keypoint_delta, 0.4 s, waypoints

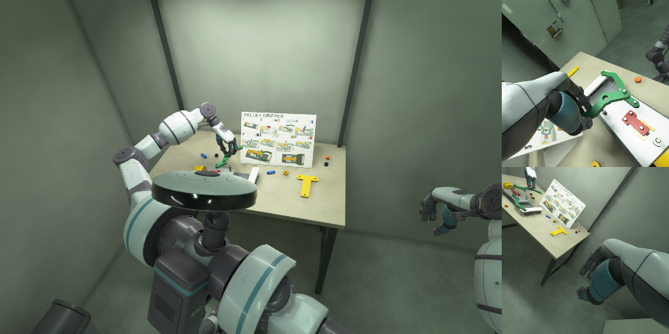R 501 690 486, 0 100 0, -1 0 100, 28, tips 22 33 153, 34 82 155, 9 82 154. L -179 927 1156, 1 100 1, -87 0 50, 14, tips 21 -39 153, 34 -74 155, 9 -74 154. Base. Camera 1075, -4 67 74, 100 6 0

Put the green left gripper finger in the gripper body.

R500500499500500497500500506t500500500m500500500 L539503484518501499478501497t503475491i498513495m499513494 B500500500
